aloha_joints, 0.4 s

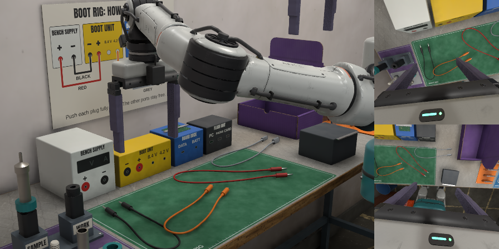R joints 152 7 -114 73 -29 99 -123, 372 -18 362, 0 0 -100, 0 -100 0, 128. L joints 135 72 -121 93 104 -101 21, 422 450 163, 0 0 -100, 3 -100 0, 128. Torso joints 282. Base. Camera -362 991 485, 74 -61 -29, -64 -77 -1
[2.349, 1.249, -2.112, 1.629, 1.811, -1.762, 0.368, 1.00, 2.647, 0.117, -1.998, 1.269, -0.502, 1.731, -2.145, 1.00, 0.282, 0.000, 0.000, 0.000]

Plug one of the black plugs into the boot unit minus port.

[2.145, 1.251, -2.145, 1.539, 1.738, -1.553, 0.273, 0.59, 2.647, 0.117, -1.998, 1.271, -0.502, 1.730, -2.144, 1.00, 0.282, 0.000, 0.000, 0.000]
